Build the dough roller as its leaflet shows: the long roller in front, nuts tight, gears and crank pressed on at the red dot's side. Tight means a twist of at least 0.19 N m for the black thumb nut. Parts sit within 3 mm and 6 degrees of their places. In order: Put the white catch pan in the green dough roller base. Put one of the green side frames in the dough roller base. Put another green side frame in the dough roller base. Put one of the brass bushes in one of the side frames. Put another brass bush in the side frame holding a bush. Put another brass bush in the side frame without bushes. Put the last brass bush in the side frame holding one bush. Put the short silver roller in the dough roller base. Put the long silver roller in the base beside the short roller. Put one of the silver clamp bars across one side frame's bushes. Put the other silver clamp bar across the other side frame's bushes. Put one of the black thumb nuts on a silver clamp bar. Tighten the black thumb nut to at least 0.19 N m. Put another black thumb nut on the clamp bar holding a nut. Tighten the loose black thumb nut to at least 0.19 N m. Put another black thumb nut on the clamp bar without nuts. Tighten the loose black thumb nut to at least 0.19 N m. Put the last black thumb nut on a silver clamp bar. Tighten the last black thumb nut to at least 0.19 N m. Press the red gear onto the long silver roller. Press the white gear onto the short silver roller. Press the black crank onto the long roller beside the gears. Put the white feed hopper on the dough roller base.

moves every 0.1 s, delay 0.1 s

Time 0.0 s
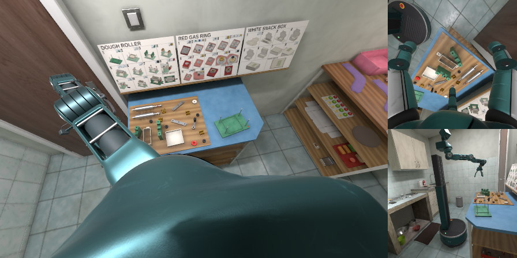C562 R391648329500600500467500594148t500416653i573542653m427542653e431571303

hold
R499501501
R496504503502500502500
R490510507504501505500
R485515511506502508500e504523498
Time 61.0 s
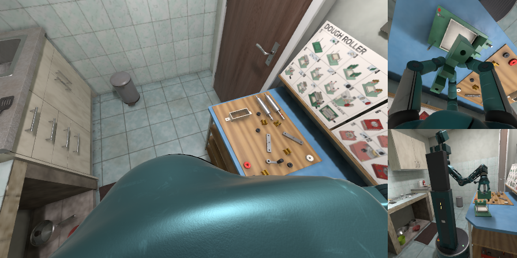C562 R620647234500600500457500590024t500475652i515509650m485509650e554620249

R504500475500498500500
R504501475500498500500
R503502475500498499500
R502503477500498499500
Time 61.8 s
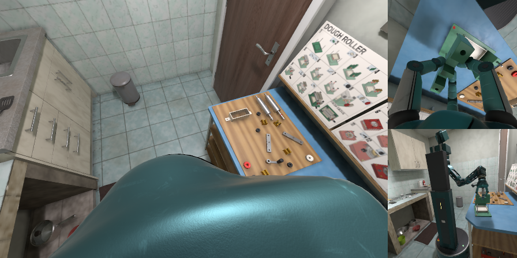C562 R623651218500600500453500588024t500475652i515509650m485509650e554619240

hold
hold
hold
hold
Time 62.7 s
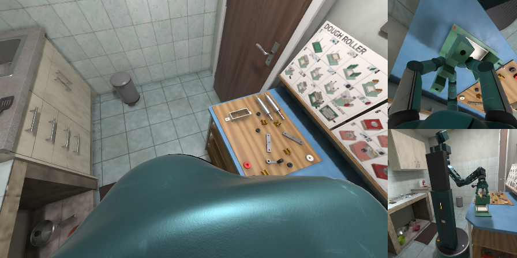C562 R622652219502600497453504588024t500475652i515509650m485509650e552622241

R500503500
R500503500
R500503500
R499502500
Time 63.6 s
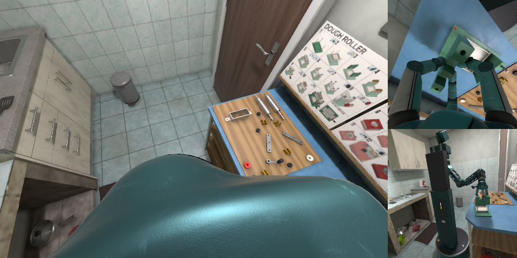C562 R622654219503600495453506588024t500475652i515509650m485509650e551623242

R500512500
R499523500
R499531500
R499536500
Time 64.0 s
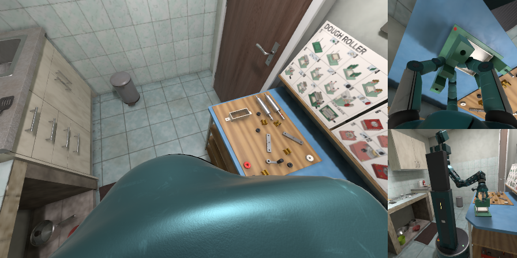C562 R622662219503600495453506588024t500475652i515509650m485509650e550624242

R499535501
R500529501
R500522500
R499514500
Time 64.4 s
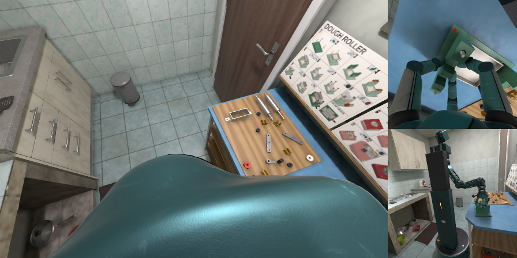C562 R622675219503600495453506588023t500475652i515509650m485509650e547626242

R499508500
R500503500
hold
hold
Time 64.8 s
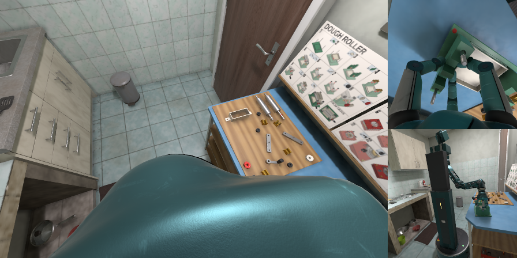C562 R622679219503600495453506588023t500475652i515509650m485509650e547627242

R500501500t500512496i492496497
Rt500508497i497498499m503498499
Rt500500499i505503502m495503502
Rt500494500i511506503m489506503
Rt500494500i512507503m488507503
Rt500494500i510506501m491505501
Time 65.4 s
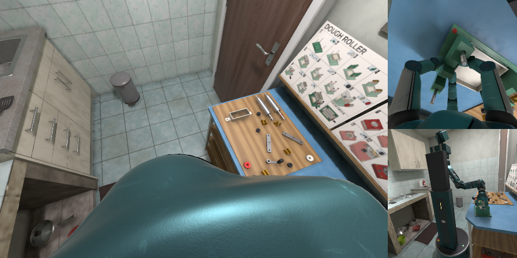C562 R622679219503600495453506588036t500472652i522512652m478512652e547627242

Rt500498500i504502500m496502500
hold
R499498500t500501500
R500494500
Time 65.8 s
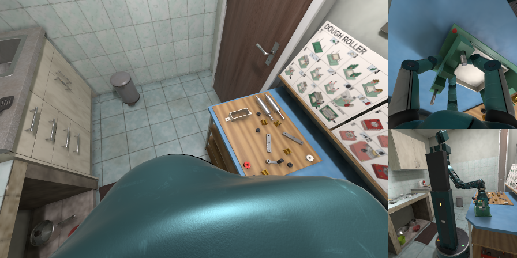C562 R622679219503600495453506588047t500468653i528516652m473516652e547627242

R500487500
R500474501
R498466504500499501500t500503500i498499500m502499500
R494467514500497504500t500503499i496498499m504498499
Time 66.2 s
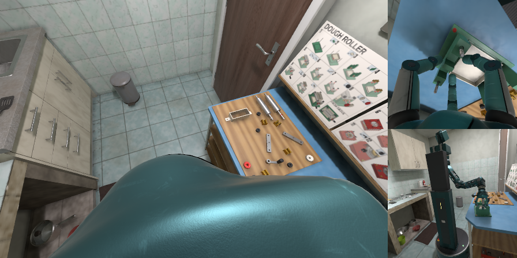C562 R622671219503600495453506588047t500469653i528516652m473516652e547627242

R490474522499495507500t500510497i488493496m512493496
R488481526499495508500t500501500i499499500m501499500
R489487526499495507500t500506499i493496498m507496498
R489491525500496507500t500496502i504502502m495503502
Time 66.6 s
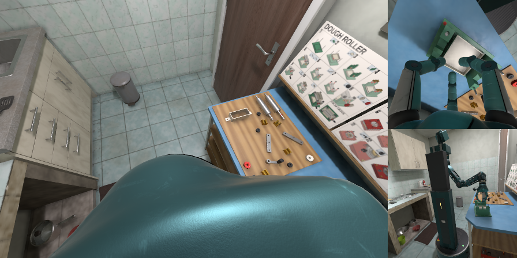C562 R618661228495600494447503585033t500475651i521512651m479512651e549625245

R488492524500496507500
R488491524499495507500m495503502
R488491526499495507500
R488491529499494508500
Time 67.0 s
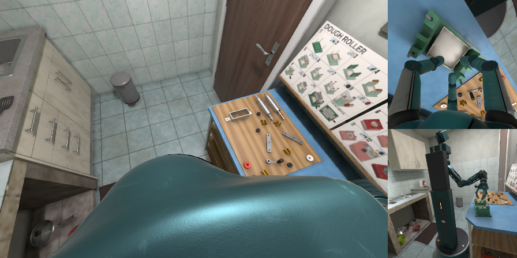C562 R613658238486599492441498581039t500472653i524514652m476514652e549625251

R487493531499494509500
R486497531499494509500
R486502530500494509500
R486506529500495508500
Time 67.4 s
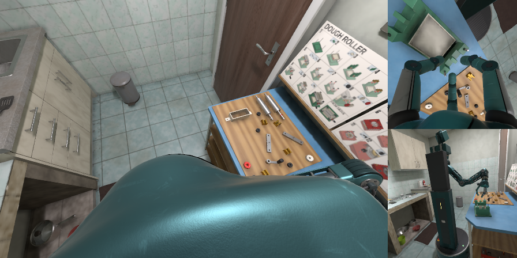C562 R607656250475596489435492576040t500472653i524514652m475514653e550623257

R487506528500495508500
R488506527499495507500
R488506526499495507500
R488509526499495507500
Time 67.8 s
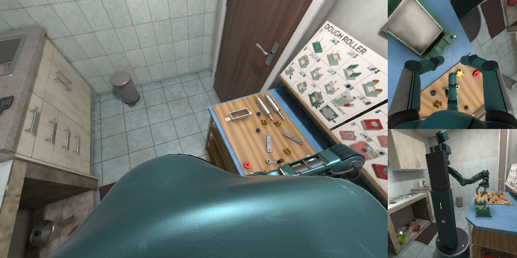C562 R602658262466593486431486571040t500472653i524514652m475514653e549622263

R488512526500495507500
R488518526500495507500
R489522525500495507500
R489524524500496506500
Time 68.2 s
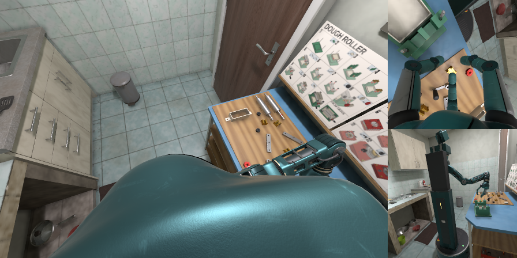C562 R596664272458589482428479566040t500472653i524514652m475514653e549621268

R490522522499496506500
R492518517500497504500
R494512512500498503500
R497506506
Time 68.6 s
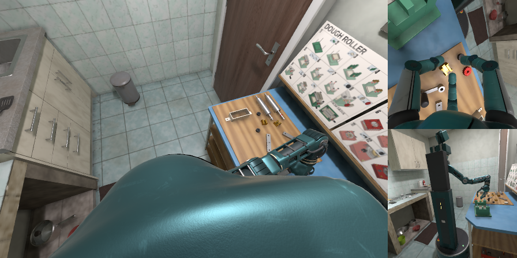C562 R593672280452585479426474562040t500472653i524514652m475514653e548619273

R499502502
hold
hold
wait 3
R498504504
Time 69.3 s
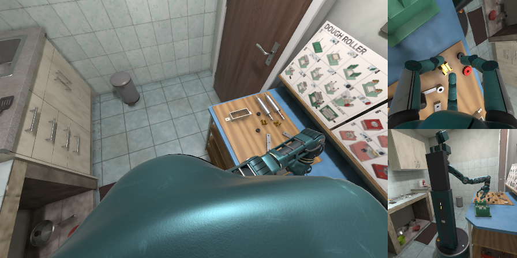C562 R592673281451585479426473562040t500472653i524514652m475514653e549619274

R497510509
R495519513500501500500
R495524514
R497523509
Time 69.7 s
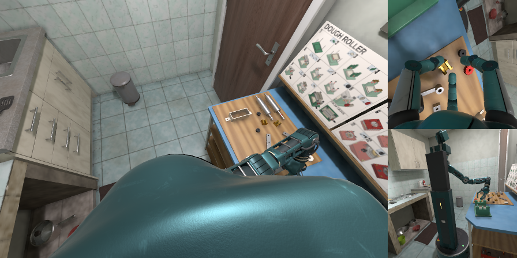C562 R591679285451585479427473563040t500472653i524514652m475514653e549618276

R499516503500500499500
R500508500
R500503500
hold
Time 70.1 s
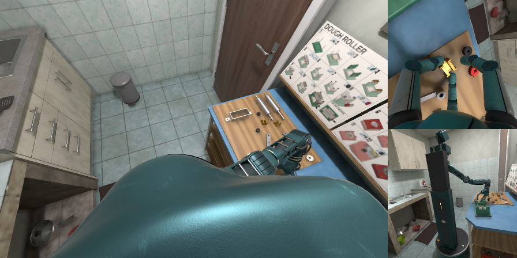C562 R590685287451585479427474563040t500472653i524514652m475514653e549616278

Rt500504500i498499500m503498500
Rt500509500i493496500m507496500
Rt500502499i498499499m502499499
Rt500504498i494497498m506497498
Rm505497497
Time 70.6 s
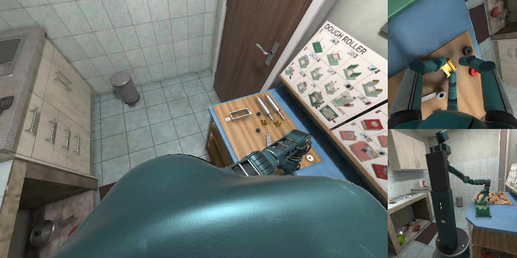C562 R590685287452585479427474563031t500477653i520511652m479512653e549616278

Rt500504499i496498499m505497498
Ri499499500m503498499
hold
hold
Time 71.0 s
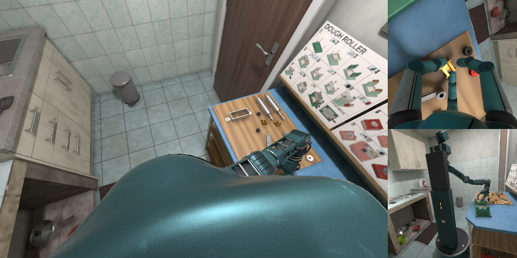C562 R590685287452585479427474563026t500478652i517510651m481511652e549616278

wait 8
R500494500
R500487499
R501480497
R503475494
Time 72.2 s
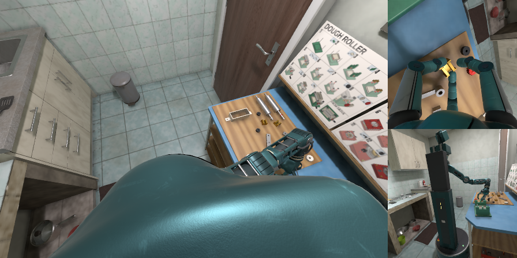C562 R590681287452585479427474563026t500478652i517510651m481511652e549617277

R506476489500499500500t500503499i499499500m504498499
R508479484i498499499m505498498
R509483481500499501500t500504499i497499499m506497498
R510483481500499501500t500505499i497498499m506497498
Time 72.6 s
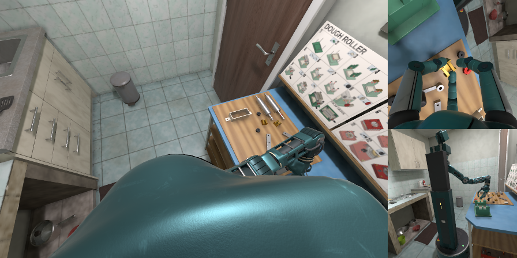C562 R593672282452585479426474562025t500478652i515509650m481511652e549619275

R510482481500498500500t500506498i497498499m507496497
R510482481
R510482481499499500500t500507498i498499499m509496497
R510482481499499500500i498499499
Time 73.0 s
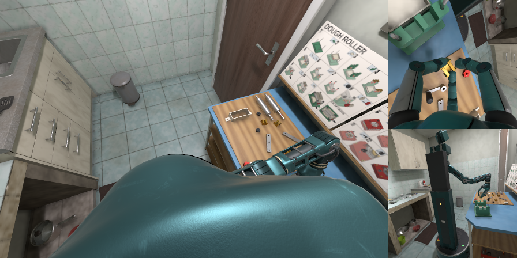C562 R597665274452585478425473560022t500479652i512507649m481511652e550618271

R510482482500498500500
R509483482
R510482481500498500500
R510482479
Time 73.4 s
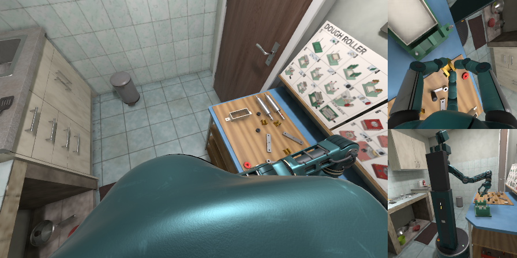C562 R601658266453585477424473559020t500480652i511506649m481511652e553617268

R512486477499498500500
R512493476t500507497i499499500m510495496
R510509480500498501500
R508522485
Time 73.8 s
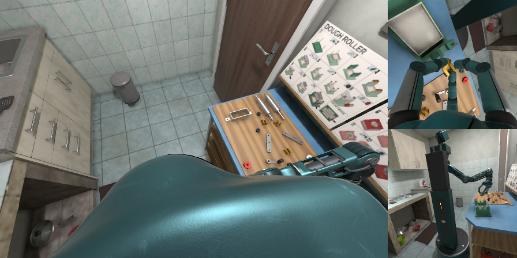C562 R606654257453585475422474557020t500480652i511506649m481511652e557615264

R504524493
R501518498
hold
R499503500
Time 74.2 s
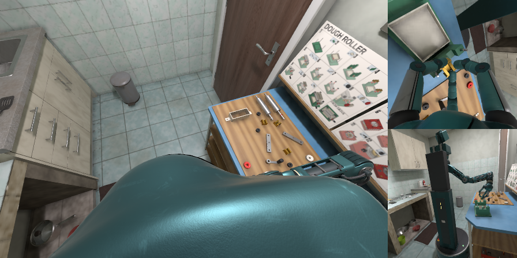C562 R607662254453584475422473556019t500480652i510506649m481511652e557615262

R500500500500500499500m510496496
Rm510496496
Rm510496496
Rm510496496
Rm510496496
Rm510496496
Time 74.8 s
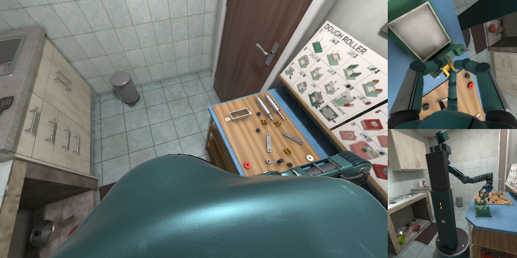C562 R607663254453585475422474556019t500480652i510506649m481511652e557615262

Rm510496496
Rm511496496
Rm511496496
R500501499502498501500m511496496
R500503499503497502500m511496496
R500504499m511496495
R500504500501499501500m511496495
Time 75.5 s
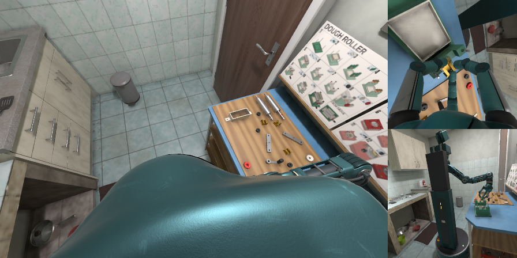C562 R607664254452585476421471554019t500480652i510506649m481511653e557615261

R501503500m511496495
R500503500m511496496
R500503500m511497496
R500503500m511497495
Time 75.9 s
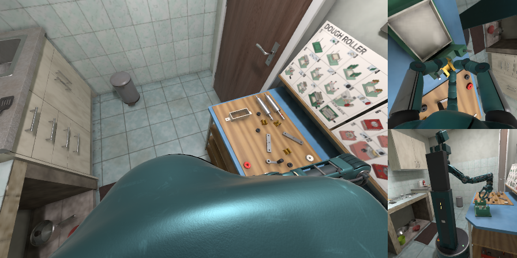C562 R607665254452584476421470553019t500480652i510506649m482511653e557615261

R500502500m511497495
Rm511497495
Rm511497496
Rm511497496
Rm511497496
R500502500m511497496
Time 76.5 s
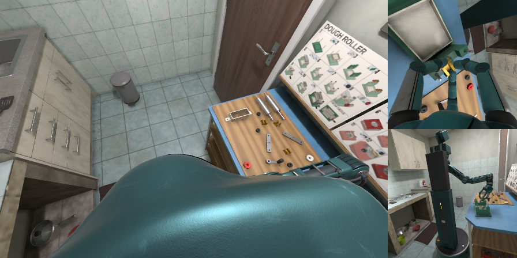C562 R607666254452584476421470553019t500480652i510506649m481511653e557615261

R500506500m511497496
R500508500m511497495
R500508500m511497495
R499506500m511497495
